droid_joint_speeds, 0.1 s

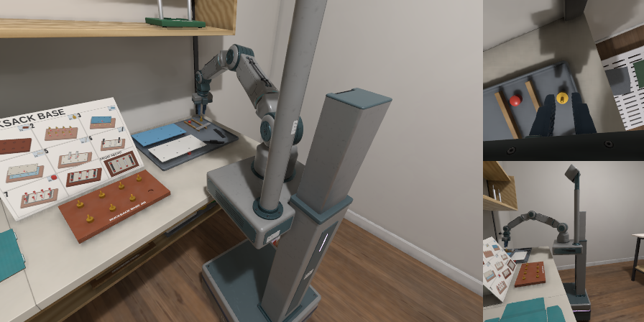R joints 13 62 14 60 -15 48 7, 772 -80 62, 20 -2 -98, -9 -100 0, 21. Torso joints 553. Base. Camera -375 513 593, 64 -53 -56, -59 -80 8

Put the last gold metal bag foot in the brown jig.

[-0.01, 0.03, -0.01, 0.04, -0.01, -0.07, 0.02, 0.81, -0.001, 0.000, 0.000, 0.00]
